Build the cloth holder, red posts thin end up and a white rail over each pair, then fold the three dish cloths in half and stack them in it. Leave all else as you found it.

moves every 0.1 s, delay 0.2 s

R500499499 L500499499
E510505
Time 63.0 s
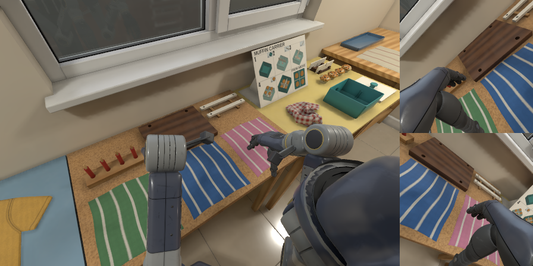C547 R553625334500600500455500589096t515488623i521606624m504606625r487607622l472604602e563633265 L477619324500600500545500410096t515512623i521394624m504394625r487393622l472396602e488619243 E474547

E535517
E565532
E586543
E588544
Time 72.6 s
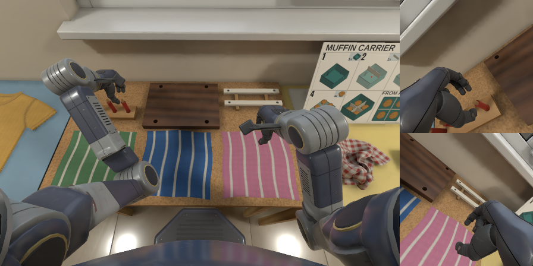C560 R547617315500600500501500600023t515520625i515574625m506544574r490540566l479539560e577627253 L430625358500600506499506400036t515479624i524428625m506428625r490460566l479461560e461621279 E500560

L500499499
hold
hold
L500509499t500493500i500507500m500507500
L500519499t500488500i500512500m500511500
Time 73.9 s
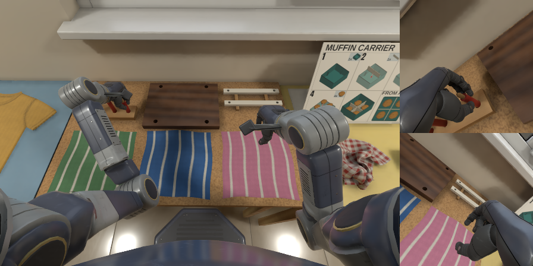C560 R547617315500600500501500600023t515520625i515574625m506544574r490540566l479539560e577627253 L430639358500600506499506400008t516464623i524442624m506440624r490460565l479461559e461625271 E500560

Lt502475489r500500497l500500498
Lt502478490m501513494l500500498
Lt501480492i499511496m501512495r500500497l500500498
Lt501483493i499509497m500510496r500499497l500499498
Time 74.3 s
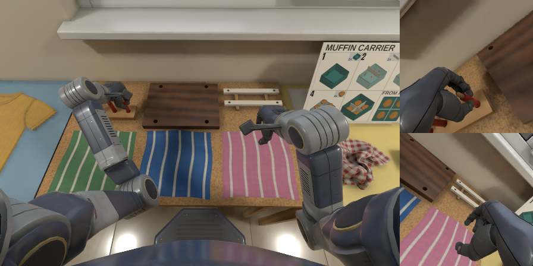C560 R547617315500600500501500600023t515520625i515574625m506544574r490540566l479539560e577627253 L430639358500600506499506400005t516462623i523442624m505440624r490460560l479461555e461625271 E500560

L500498499t500487495i499507498m500508497l500499498
L500488499t500489496i498505498m500507497
L501476499t499491497m500506497r499499499l500499499
L511472497t499492498i499504499l500499499
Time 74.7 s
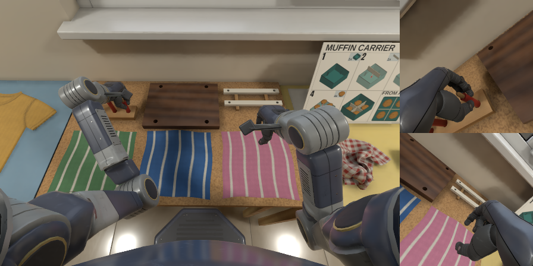C560 R547617315500600500501500600023t515520625i515574625m506544574r490540566l479539560e577627253 L430638358500600505499505400006t516462623i524442625m506440625r491459557l479460552e461625271 E500560

L524475495r500499499
L539485493t500490496r500499499l500499499
L549495492t500490496r500498499
L553500491t499492497
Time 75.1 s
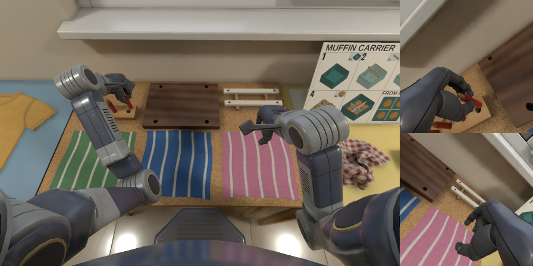C560 R547617315500600500501500600023t515520625i515574625m506544574r490540566l479539560e577627253 L438627357500600506500506400007t516464624i524442625m505440624r490458557l478459551e463623274 E500560

L553500490
L552500490500500500500t500490496e510503484
L552501491t500489496i499505498
L553501491
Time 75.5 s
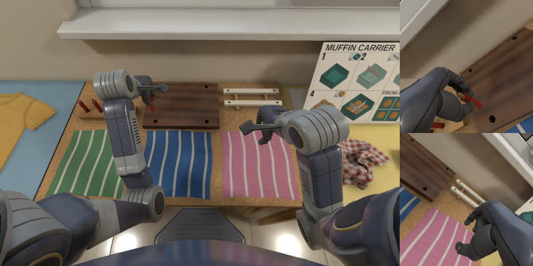C560 R547617315500600500501500600023t515520625i515574625m506544574r490540566l479539560e577627253 L461627353500600506500506400007t516464623i524443625m505440624r490457556l478458551e466626266 E500560

L553500491t500488496m500507497
L552500491t500487496i499506498m500508497
L552500491t500486495
L550501491i498507498m500509497
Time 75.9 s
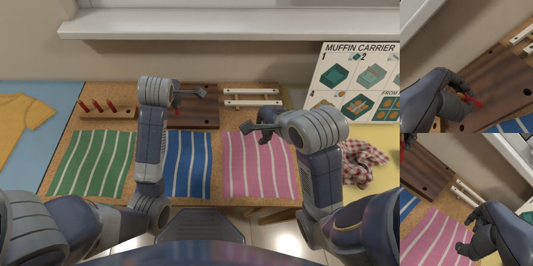C560 R547617315500600500501500600023t515520625i515574625m506544574r490540566l479539560e577627253 L487628349500600506500506400007t516463623i524443625m505440624r490457556l478458551e471626261 E500560

L545501491t500487496i498506498
L534502493t500488496m500508497
L522502496t500490497i499505498m501507497
L510501498t499492498i499503499m501506498
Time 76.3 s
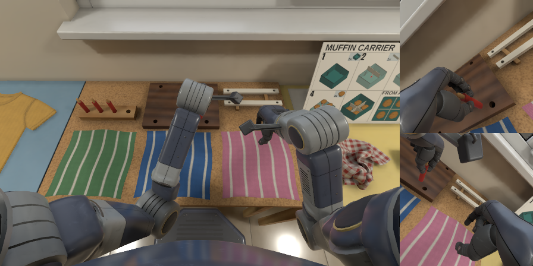C560 R546617315500600500501500600023t515520625i515574625m506544574r490540566l479539560e577627253 L507628346500600506500506400007t516463623i523443625m505441625r490457556l478458551e476624261 E500560

Lt499494498m500505498
Lt499495498i500501499m500504498
L499499499t499496499i500501500
Lt500497499i500501500m500503499r500501501l501501501
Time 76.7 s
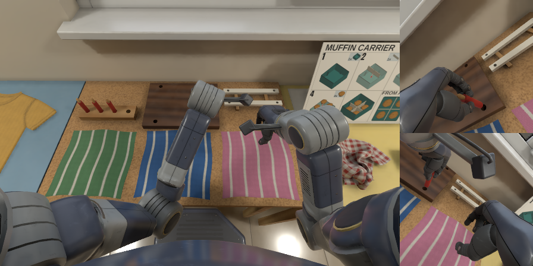C560 R547617315500600500501500600023t515520625i515574625m506544574r490540566l479539560e577627253 L509629346500600506500506400008t515465624i523443625m506440625r490457556l478458551e477624261 E500560

Lt500493498m500504498
Li499502499
L498500499t500493498r500499500l500499500
Lt500494498
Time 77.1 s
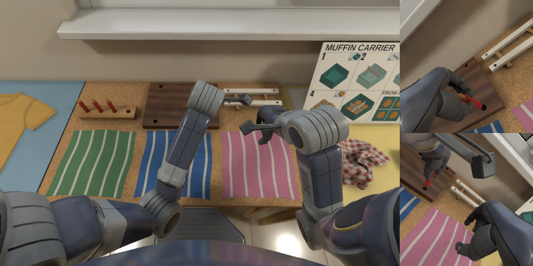C560 R546617315500600500501500600023t515520625i515574625m506544574r490540566l479539560e577627253 L509629346500600506500506400008t515465624i524443625m506440625r490458557l479459552e477624261 E500560

Lt501493498
Lt501491497i500503499m500505498
Lt501490497r499500499
L499503499i499504499l500500499
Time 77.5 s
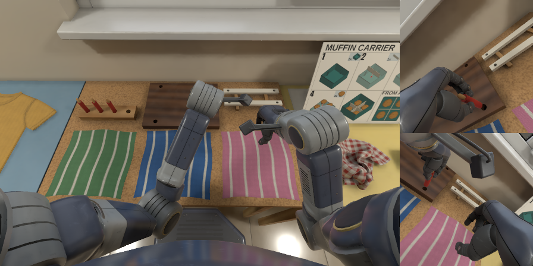C560 R546617315500600500501500600023t515520625i515574625m506544574r490540566l479539560e577627253 L509629346500600506499506400008t515465624i523443625m506440625r490457557l478458552e477624261 E500560

L500511498
L500515498
L500515498
L499514499t501492498i499503499
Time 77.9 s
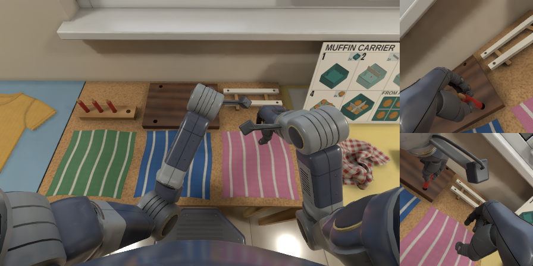C560 R546617315500600500501500600023t515520625i515574625m506544574r490540566l479539560e577627253 L509633345500600506500506400008t515465624i523443625m507440625r489457556l478458551e475625259 E500560

L499513499
L499509499i500503499
Lt500493498i500502499m499504498
Lt500495498
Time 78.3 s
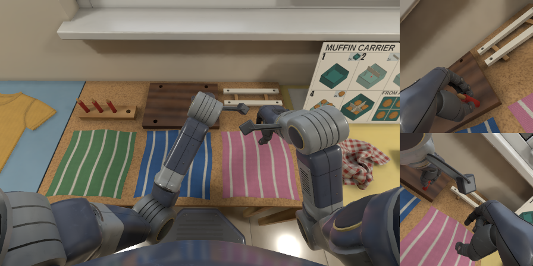C560 R547617315500600500501500600023t515520625i515574625m506544574r490540566l479539560e577627253 L509638345500600506500506400008t516465624i523442625m507440625r489457556l478458551e472626258 E500560

Lm500504499
Lt500494498l501500501
L500501499t500497500i500501500m500502500
Lt500499500i500499500m499500500l500500499
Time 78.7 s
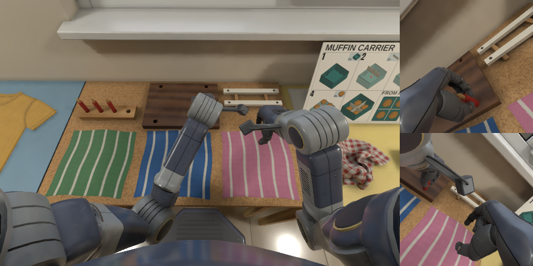C560 R546617315500600500501500600023t515520625i515574625m506544574r490540566l479539560e577627253 L509639345500600506500506400008t516465624i524442625m506441625r489457556l478458551e472626258 E500560

Lt500501500i500498500m499498499l500500499
Lt500503500i500497500m500497500
Lt500504500i500496500m500496500
Lt500508500i500491500m500492500r500501502l501501502
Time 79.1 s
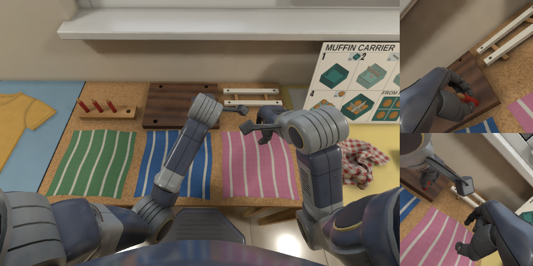C560 R546617315500600500501500600023t515520625i515574625m506544574r490540566l479539560e577627253 L509639345500600506499506400012t515466624i524440625m505438624r489457556l478458550e472626257 E500560

L498491499t500510500i500489500m500491500r501503504l500501503e506498500
L496478499r500502506l501502506
L492467500t500505500r500501503l500501503
L484463501m501499500r500500502
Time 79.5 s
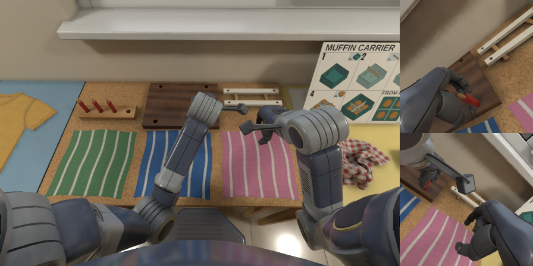C560 R547617315500600500501500600023t515520625i515574625m506544574r490540566l479539560e577627253 L509636345500600506499506400030t515475624i524431625m505430625r490459559l478459553e473626257 E500560

L472471503r500500502l500500502
L457486505
L447497507r500500502
L445501507r500500502l501500502
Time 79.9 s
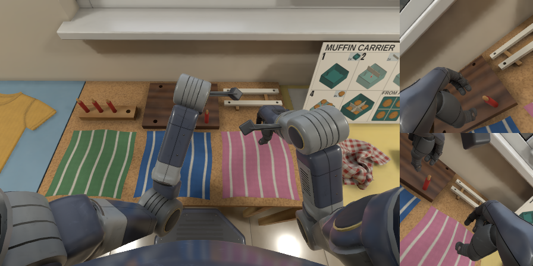C560 R546617315500600500501500600023t515520625i515574625m506544574r490540566l479539560e577627253 L500623346500600506499506400035t515478624i524428625m506428625r490460562l478460556e477624262 E500560

L445501507r500500502
L445501507r500500502
L446501507l500501501
L446501506e494499510
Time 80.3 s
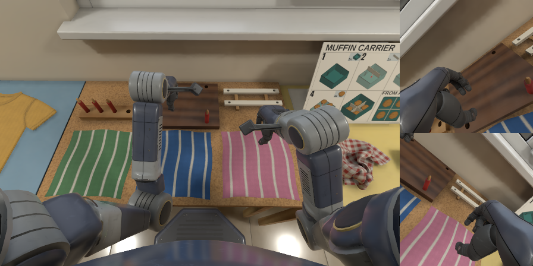C560 R547617315500600500501500600023t515520625i515574625m506544574r490540566l479539560e577627253 L473624350500600506499506400035t515478624i524428625m506428625r490460565l479460559e469626264 E500560

L445501506
L445500507
L446501507
L446501507
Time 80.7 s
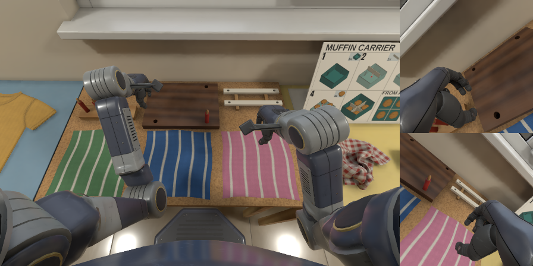C560 R547617315500600500501500600023t515520625i515574625m506544574r490540566l479539560e577627254 L449624353500600506499506400035t515478624i524428625m506428625r490460566l478461559e466624270 E500560

L447501506
L449500506
L457500505
L469500503
